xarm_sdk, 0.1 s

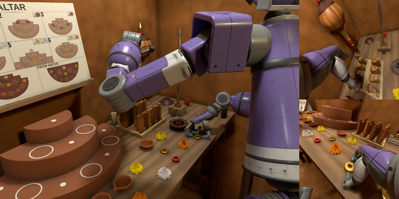R 318 127 -2, -37 16 -91, 35 94 2, 27, tips 16 18 107, 16 75 108, 6 44 74, -10 40 66. L 456 398 262, 0 0 -100, -100 0 0, 96, tips 15 12 123, 21 -106 124, 4 -106 125, -13 -107 122. Base. Camera -549 451 562, 92 -11 -37, -12 -99 -2
right.set_servo_cartesian([318.1, 127.3, -2.0, 178.6, -24.0, 160.2])
right.set_gripper_position(236)
right.move_thumb(16.0, 18.0, 106.6)
right.move_index(16.2, 75.5, 107.6)
right.move_middle(5.9, 43.8, 74.1)
right.move_ring(-9.9, 40.2, 66.0)
left.set_servo_cartesian([456.2, 398.0, 262.4, 179.9, -0.2, -89.9])
left.set_gripper_position(850)
left.move_thumb(15.0, 12.0, 123.1)
left.move_index(21.1, -105.6, 124.2)
left.move_middle(4.0, -106.2, 125.3)
left.move_ring(-12.6, -106.9, 121.5)
base.move(0.0, 0.0, 0.0)

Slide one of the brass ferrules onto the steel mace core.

right.set_servo_cartesian([318.4, 127.1, -2.5, 178.5, -23.9, 160.2])
right.set_gripper_position(234)
right.move_thumb(15.9, 19.3, 106.6)
right.move_index(16.1, 74.1, 107.6)
right.move_middle(5.9, 43.8, 74.3)
right.move_ring(-9.9, 40.2, 66.6)
left.set_servo_cartesian([456.0, 398.1, 262.1, 179.9, -0.2, -89.9])
base.move(-0.1, -0.2, 0.0)
